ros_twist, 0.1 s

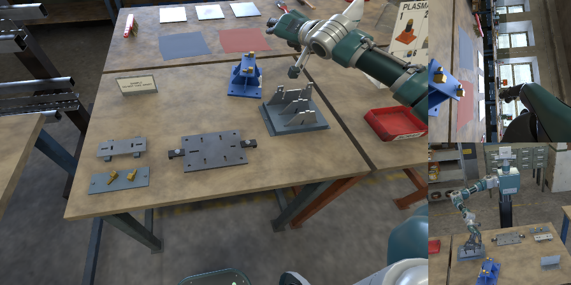R 739 -353 219, 69 -38 -62, 65 69 30, 96, tips 15 -12 123, 23 106 124, 6 106 125, -10 40 66, -21 39 60. Base. Head -10 54. Camera 126 -18 555, 58 -10 -81, -17 -99 0

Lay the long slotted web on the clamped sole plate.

twist: {linear: {x: -0.103, y: -0.088, z: -0.106}, angular: {x: 0.94, y: 0.75, z: -0.78}}
gripper: {position: 0.096}
thumb: {thumb_x: 0.000, thumb_y: 0.000, thumb_z: 0.000}
index: {index_x: 0.000, index_y: 0.000, index_z: 0.000}
middle: {middle_x: 0.000, middle_y: 0.000, middle_z: 0.000}
ring: {ring_x: 0.000, ring_y: 0.000, ring_z: 0.000}
little: {little_x: 0.000, little_y: 0.000, little_z: 0.000}
cmd_vel: {linear: {x: 0.000, y: 0.000}, angular: {z: 0.00}}
head: {pan: 0.00, tilt: 0.00}
